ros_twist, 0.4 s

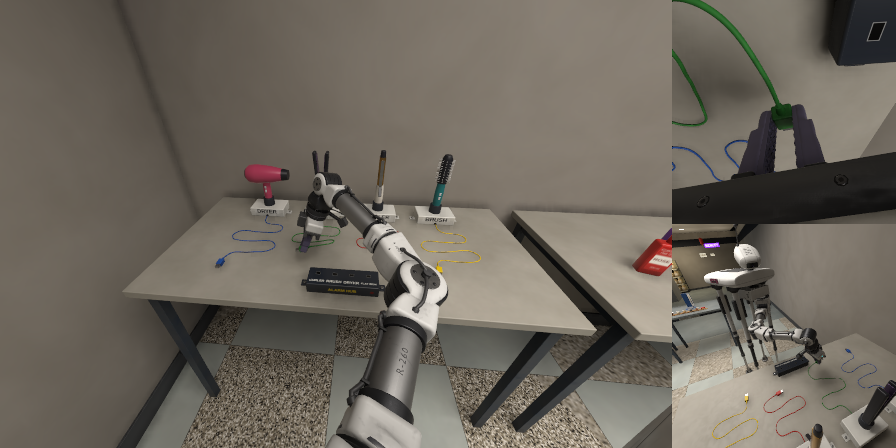R 849 -175 75, 11 33 -94, -95 30 -1, 17. Base. Camera 252 -35 554, 77 -32 -55, -39 -92 0

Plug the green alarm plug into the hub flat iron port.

twist: {linear: {x: -0.054, y: -0.043, z: 0.061}, angular: {x: -0.47, y: 0.10, z: 0.52}}
gripper: {position: 0.000}
cmd_vel: {linear: {x: 0.000, y: 0.000}, angular: {z: 0.000}}
